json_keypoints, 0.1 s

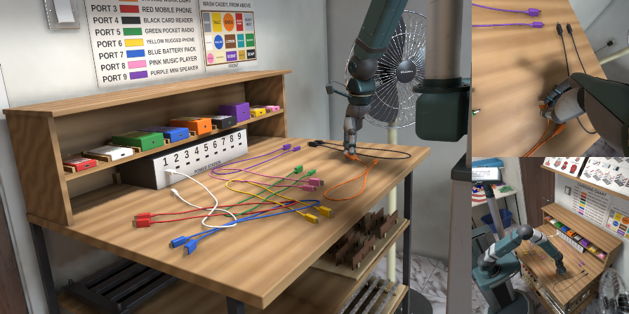R 256 468 811, -49 -17 -85, 75 42 -51, 5, tips 16 35 125, 24 56 126, 7 55 125. Base. Camera -825 7 1117, 75 61 -25, 61 -79 -8
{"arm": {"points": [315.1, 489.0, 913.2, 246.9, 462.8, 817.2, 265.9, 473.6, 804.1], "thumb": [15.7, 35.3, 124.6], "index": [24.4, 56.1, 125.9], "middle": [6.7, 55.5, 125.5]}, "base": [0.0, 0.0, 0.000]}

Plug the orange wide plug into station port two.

{"arm": {"points": [288.9, 494.2, 922.0, 248.2, 465.5, 812.3, 260.4, 480.0, 805.8], "thumb": [16.1, 45.5, 121.1], "index": [23.2, 51.3, 124.3], "middle": [6.1, 49.9, 122.8]}, "base": [0.1, 0.0, 0.000]}
